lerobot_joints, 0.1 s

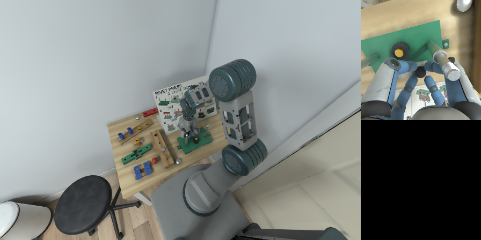R joints 83 -89 25 125 0 30 -24, 395 -128 69, 0 0 -100, 86 51 0, 29, tips 0 -24 158, 24 0 157, 0 24 158, -24 0 157. Torso joints 588. Base. Head -28 52. Camera 7 128 793, 54 -29 -79, -47 -88 0
{"j1.pos": 82.8, "j2.pos": -89.4, "j3.pos": 25.1, "j4.pos": 125.3, "j5.pos": 0.0, "j6.pos": 29.7, "j7.pos": -24.1, "grip.pos": 18, "thumb_x.pos": 0.0, "thumb_y.pos": -24.0, "thumb_z.pos": 157.8, "index_x.pos": 23.8, "index_y.pos": 0.0, "index_z.pos": 157.2, "middle_x.pos": 0.0, "middle_y.pos": 24.2, "middle_z.pos": 157.5, "ring_x.pos": -23.9, "ring_y.pos": 0.0, "ring_z.pos": 156.9, "t1.pos": 587.9, "forward.pos": 0.0, "left.pos": 0.0, "turn_left.pos": 0.0, "pan.pos": -28.0, "tilt.pos": 51.9}

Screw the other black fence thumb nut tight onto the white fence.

{"j1.pos": 82.8, "j2.pos": -89.3, "j3.pos": 25.1, "j4.pos": 125.3, "j5.pos": 0.0, "j6.pos": 29.5, "j7.pos": -24.3, "grip.pos": 18, "thumb_x.pos": 0.0, "thumb_y.pos": -24.0, "thumb_z.pos": 157.9, "index_x.pos": 24.2, "index_y.pos": 0.0, "index_z.pos": 157.6, "middle_x.pos": 0.0, "middle_y.pos": 23.6, "middle_z.pos": 157.5, "ring_x.pos": -24.5, "ring_y.pos": 0.0, "ring_z.pos": 157.2, "t1.pos": 587.9, "forward.pos": 0.0, "left.pos": 0.0, "turn_left.pos": 0.0, "pan.pos": -27.8, "tilt.pos": 51.9}
